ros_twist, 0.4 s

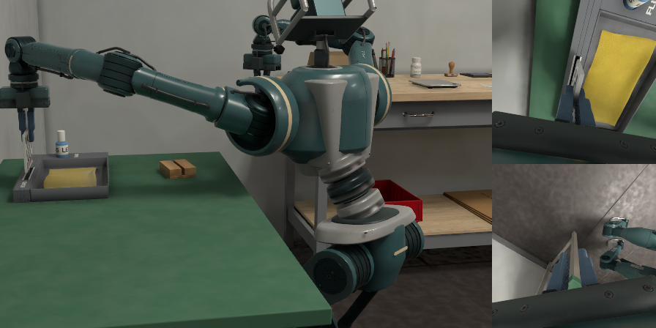R 430 -261 998, 0 1 -100, -98 -20 0, 16. L 536 503 957, 0 0 -100, -62 -78 0, 5. Base. Camera -939 1415 1285, 63 -74 -23, -76 -65 1

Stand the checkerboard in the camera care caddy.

right_twist: {linear: {x: 0.000, y: 0.000, z: 0.000}, angular: {x: 0.00, y: 0.00, z: 0.00}}
right_gripper: {position: 0.016}
left_twist: {linear: {x: 0.003, y: 0.004, z: -0.015}, angular: {x: 0.00, y: 0.00, z: 0.00}}
left_gripper: {position: 0.000}
cmd_vel: {linear: {x: 0.000, y: 0.000}, angular: {z: 0.000}}
